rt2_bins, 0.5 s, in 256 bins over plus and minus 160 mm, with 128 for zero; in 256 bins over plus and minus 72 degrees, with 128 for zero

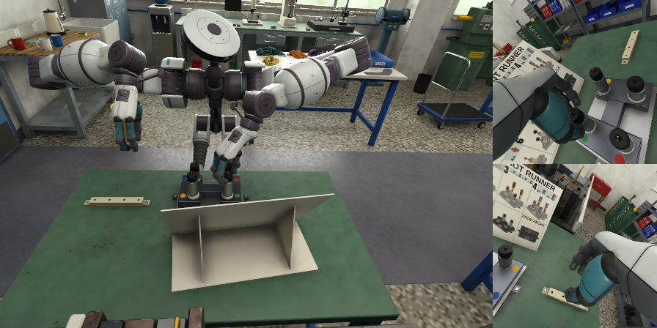R 649 -242 243, 0 0 -100, 100 -9 0, 40, tips 21 28 154, 34 87 155, 9 88 154. L 693 57 147, -1 0 -100, -76 66 1, 40, tips 22 -28 153, 34 -88 154, 9 -87 154. Base. Camera 1422 32 717, -81 9 -58, 7 100 6

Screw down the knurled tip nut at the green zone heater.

0 128 128 128 128 128 128 171 128 128 128 128 128 128 128 128 128 128 127 128 128 128 201 172 128 128 128 128 128 128 128 128 128 128 128 128
